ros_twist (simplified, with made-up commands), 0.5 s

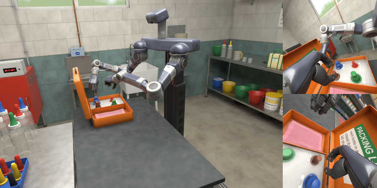R 435 -409 197, 3 -11 -99, 65 76 -6, 24, tips 15 28 124, 24 67 125, 7 67 125, -10 40 66, -21 39 60. L 373 -230 266, -11 -47 -88, -19 88 -44, 27, tips 15 -26 124, 24 -67 125, 6 -68 125, -10 -40 66, -22 -39 59. Base. Camera 1047 1043 741, -57 -74 -36, -78 62 -4

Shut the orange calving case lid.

right_twist: {linear: {x: -0.063, y: -0.216, z: 0.050}, angular: {x: 0.19, y: -0.05, z: -0.29}}
right_gripper: {position: 0.024}
right_thumb: {thumb_x: 0.000, thumb_y: 0.000, thumb_z: 0.000}
right_index: {index_x: 0.000, index_y: 0.000, index_z: 0.000}
right_middle: {middle_x: 0.000, middle_y: 0.000, middle_z: 0.000}
right_ring: {ring_x: 0.000, ring_y: 0.000, ring_z: 0.000}
right_little: {little_x: 0.000, little_y: 0.000, little_z: 0.000}
left_twist: {linear: {x: 0.117, y: -0.057, z: 0.154}, angular: {x: -0.19, y: 0.29, z: 0.61}}
left_gripper: {position: 0.027}
left_thumb: {thumb_x: 0.000, thumb_y: 0.000, thumb_z: 0.000}
left_index: {index_x: 0.000, index_y: 0.000, index_z: 0.000}
left_middle: {middle_x: 0.000, middle_y: 0.000, middle_z: 0.000}
left_ring: {ring_x: 0.000, ring_y: 0.000, ring_z: 0.000}
left_little: {little_x: 0.000, little_y: 0.000, little_z: 0.000}
cmd_vel: {linear: {x: 0.000, y: 0.000}, angular: {z: 0.000}}
